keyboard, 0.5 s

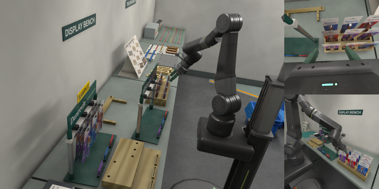R 276 667 1555, -56 82 10, 17 0 99, 91. Base. Camera 880, 5 47 88, 99 -10 0

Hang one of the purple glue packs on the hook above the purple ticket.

> a2 f3 e1
